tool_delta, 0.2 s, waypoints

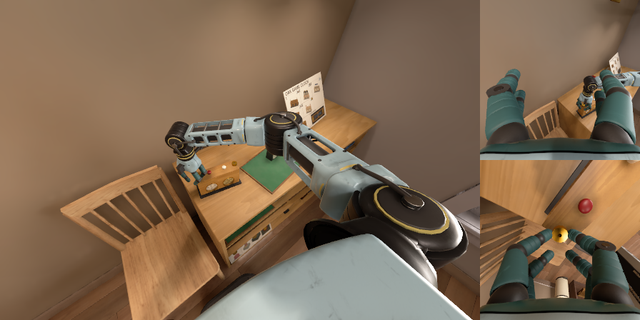R -185 539 380, 0 100 0, 91 0 -42, 20, tips 19 -18 132, 19 18 132, -19 16 131, -19 -18 131. L -375 110 132, 7 14 99, 100 1 -7, 112, tips 19 66 131, 19 -66 131, -19 -66 131, -19 66 131. Base. Head -33 48. Camera 672, 0 75 66, 100 0 0

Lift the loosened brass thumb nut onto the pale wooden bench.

R500502501500500485485t500504498i500495498m500497499r500503499 L500500500 B500500500
